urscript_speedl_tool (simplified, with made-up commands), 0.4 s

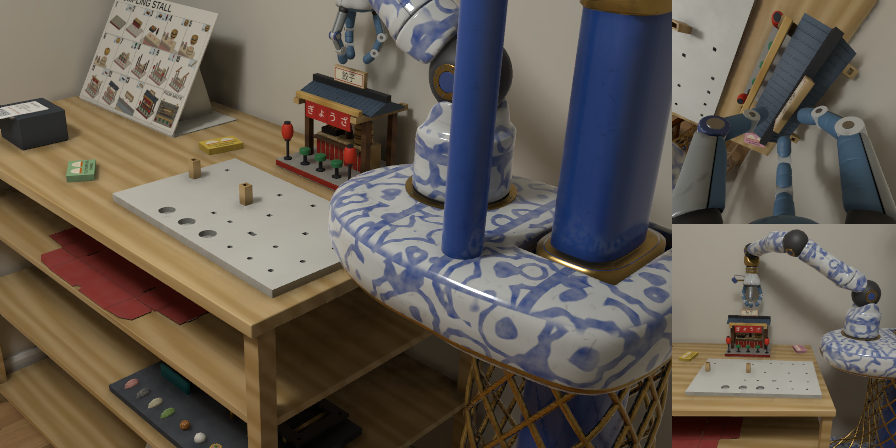R 41 401 1625, -6 100 -4, 72 7 69, 38, tips 0 -29 147, 22 13 146, -22 13 146. Base. Camera 647, 1 43 90, 100 -1 0

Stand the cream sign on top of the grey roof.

speedl(in_tool([-0.171, -0.098, -0.077, 0.00, 0.00, 0.00]), a=5)
rq_move(142)
set_thumb([0.000, -0.012, -0.002])
set_index([0.011, 0.006, -0.001])
set_middle([-0.012, 0.007, 0.001])
set_base([0.000, 0.000, 0.000])
